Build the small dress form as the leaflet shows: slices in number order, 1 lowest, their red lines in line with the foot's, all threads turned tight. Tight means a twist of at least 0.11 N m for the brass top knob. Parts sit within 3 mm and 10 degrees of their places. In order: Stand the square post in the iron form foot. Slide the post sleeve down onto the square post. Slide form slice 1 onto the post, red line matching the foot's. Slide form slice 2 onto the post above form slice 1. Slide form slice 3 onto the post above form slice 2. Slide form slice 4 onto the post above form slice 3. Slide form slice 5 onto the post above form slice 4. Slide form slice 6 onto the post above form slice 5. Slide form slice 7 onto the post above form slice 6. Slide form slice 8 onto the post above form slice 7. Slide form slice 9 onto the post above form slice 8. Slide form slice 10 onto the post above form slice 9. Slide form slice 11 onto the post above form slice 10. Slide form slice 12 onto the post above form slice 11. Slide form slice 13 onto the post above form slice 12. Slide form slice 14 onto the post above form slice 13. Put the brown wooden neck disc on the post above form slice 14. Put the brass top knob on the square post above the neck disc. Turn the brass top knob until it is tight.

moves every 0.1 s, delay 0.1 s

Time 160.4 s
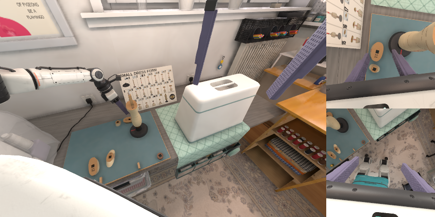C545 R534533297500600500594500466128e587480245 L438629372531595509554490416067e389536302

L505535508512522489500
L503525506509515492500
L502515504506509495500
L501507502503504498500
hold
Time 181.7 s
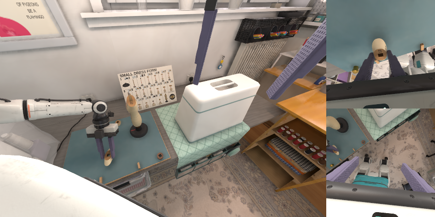C545 R534533297500600500594500466128e587480245 L430642303502587450600500503040e380549291

L524469483499536500500
L524469484500536500500
L523470485500537500500
L521470489499537500500e535499528
L518469497499536501500e537486529
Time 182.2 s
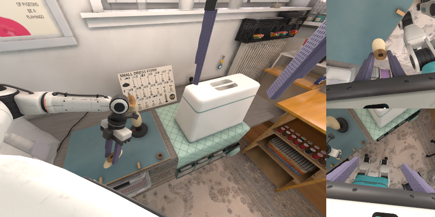C545 R534533297500600500594500466128e586480245 L444623294467587464574500433040e396550307

L513469507499536501500e535471526
Re501500500 L506468517499536500500e528458518
L501468526499536500500e518450509
L498468533500536500500e512449501
L497468538500536500500e503450493
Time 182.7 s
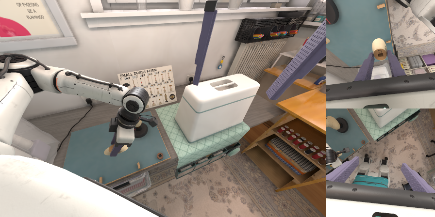C545 R534533297500600500594500466128e586480245 L448605303451587494512500401040e409526315

L497468539500536500500e493463488
L497467538501537500500e483481485
L497467538501537500500e476490483
L498468537501537501500e472494481
L499468537501537501500
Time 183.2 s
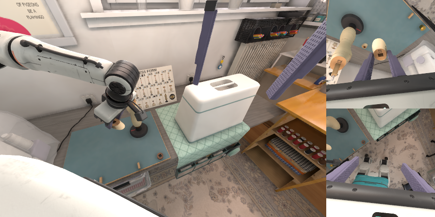C545 R534533297500600500594500466128e587480245 L446588324459587527445500416040e399515306

L500469535500535501500
L500473530500530500500
L500479523501524500500
L500486515501516501500
L501492509501509501500
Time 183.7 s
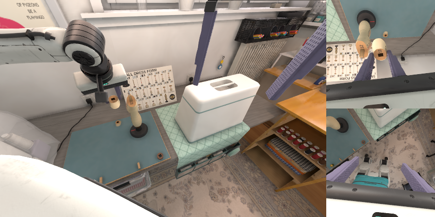C545 R534533297500600500594500466128e587480245 L446573340479587545409500459040e386519296

L501497504500504500500
hold
hold
hold
hold
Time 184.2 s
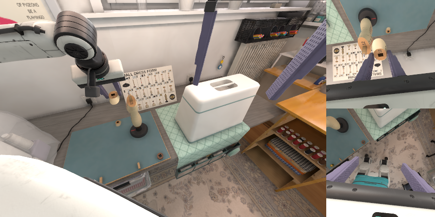C545 R534533297500600500594500466128e587480245 L446572341482587546407500464040e385519295

L500501499
hold
hold
L503501504
L508501509
L514501517
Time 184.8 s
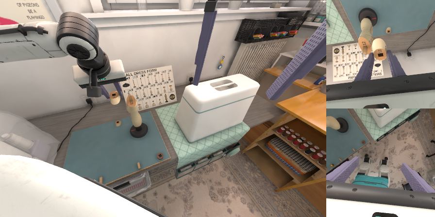C545 R534533297500600500594500466128e587480245 L448572343482587546407500464040e387518297

L518501523501500499500e517489512
L519502525e519491513
L518502523e517495513
L513507516500500499500e511499509
L507510509
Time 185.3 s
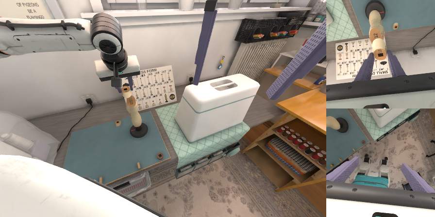C545 R534533297500600500594500466128e586480245 L457574355482587546407501463040e396515304

L503512504
L501512501
L500513500
L499513500
L499519500
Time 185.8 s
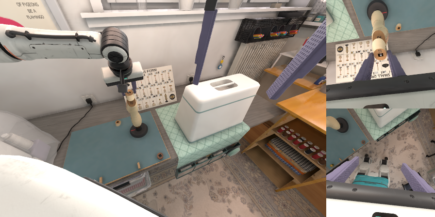C545 R534533297500600500594500466128e587480245 L458581356483587546407501463040e397517305

L500524499
L500519500
L500510500500500500516
L500504500
hold
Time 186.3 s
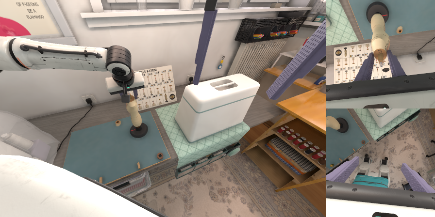C545 R534533297500600500594500466128e587480245 L458589356483587546407501463054e397520306

hold
hold
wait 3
L499499500
hold
L500499500
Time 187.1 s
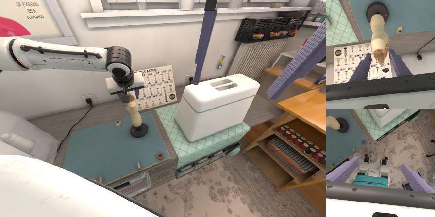C545 R534533297500600500594500466128e587480245 L458589356483587546407501463056e397520306

hold
hold
L500496500
L500490500
L500480500
L499473500500501499496e497489494
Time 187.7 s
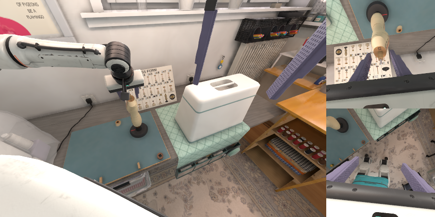C545 R534533297500600500594500466128e587480245 L458584356483587546407501463056e397519306

L496474502499501499500
L489482504497501499496
L477499509495503499496
L466517513493505498500
L462530513492505498496
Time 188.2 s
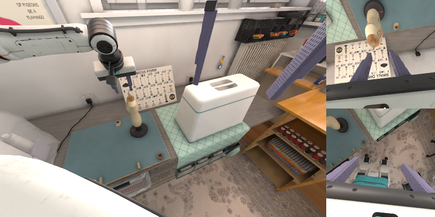C545 R534533297500600500594500466128e587480245 L448580360487591540405501468052e389521299

L464538512491505498500
L469544511491506498500
L472548510491506498500
L475551508491505498500e498509499
L478553507491505499500
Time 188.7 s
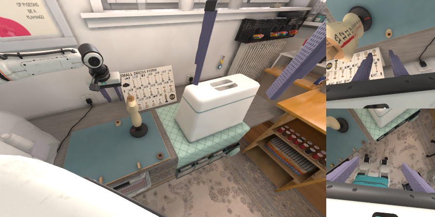C545 R534533297500600500594500466128e587480245 L431605365495597523403500478048e383529295

L479553507491506499500
L479554505491506498500
L481554505491506498500
L484553504491505499500
L491546502493504499500
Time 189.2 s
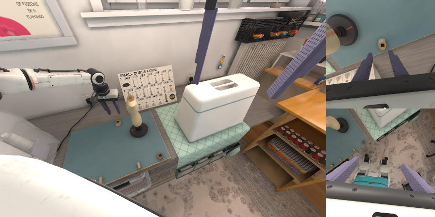C545 R534533297500600500594500466128e587480245 L420635368499600505401500488048e390537303

L497536500495504500500e517512513
L500520499
L501506500500501500500
hold
hold
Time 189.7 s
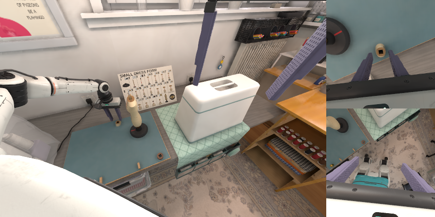C545 R534533297500600500594500466128e587480245 L419646368500600500400500493048e395542307

L500502500
L500505500
L500511500
L500515500
L500517500
